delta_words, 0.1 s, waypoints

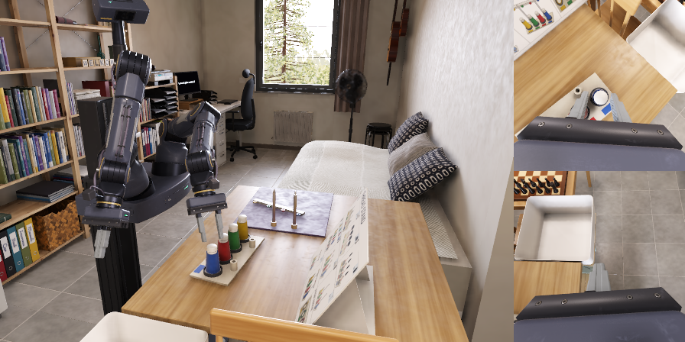R -420 511 854, -9 85 -52, -98 0 17, 0. L -131 516 961, 19 89 -41, -91 0 -42, 41. Base. Camera 1465, 0 31 95, 100 0 0

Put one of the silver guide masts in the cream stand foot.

R away 1 tipaway 0 open 1 L right 58 up 30 away 86 tipaway 5 ccw 3 tipleft 3 B500501500
